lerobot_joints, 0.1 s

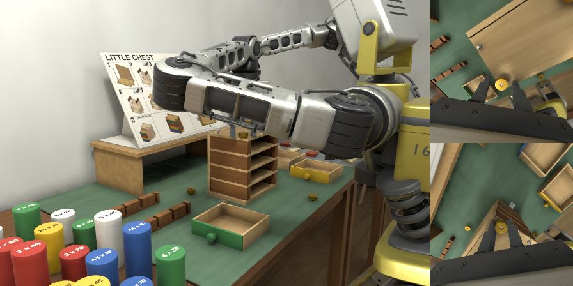R joints 134 22 -122 95 -50 77 98, 430 -88 195, 0 1 -100, -66 -75 0, 25. L joints 103 28 -78 111 108 -102 -134, 348 64 195, 0 0 -100, -66 -75 0, 44. Torso joints 334. Base. Camera -141 825 383, 59 -77 -23, -79 -61 0
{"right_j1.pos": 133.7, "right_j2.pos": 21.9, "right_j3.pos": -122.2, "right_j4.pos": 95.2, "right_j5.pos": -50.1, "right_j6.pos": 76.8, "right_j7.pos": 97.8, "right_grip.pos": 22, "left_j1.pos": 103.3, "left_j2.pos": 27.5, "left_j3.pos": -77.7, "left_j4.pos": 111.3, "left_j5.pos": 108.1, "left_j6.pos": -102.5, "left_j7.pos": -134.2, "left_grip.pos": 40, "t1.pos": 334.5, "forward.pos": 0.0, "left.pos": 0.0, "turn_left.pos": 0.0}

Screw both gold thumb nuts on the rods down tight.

{"right_j1.pos": 133.7, "right_j2.pos": 22.0, "right_j3.pos": -122.2, "right_j4.pos": 95.2, "right_j5.pos": -50.1, "right_j6.pos": 76.7, "right_j7.pos": 98.2, "right_grip.pos": 0, "left_j1.pos": 106.7, "left_j2.pos": 27.4, "left_j3.pos": -79.5, "left_j4.pos": 110.1, "left_j5.pos": 110.5, "left_j6.pos": -101.5, "left_j7.pos": -133.7, "left_grip.pos": 40, "t1.pos": 334.8, "forward.pos": 0.0, "left.pos": 0.0, "turn_left.pos": 0.0}
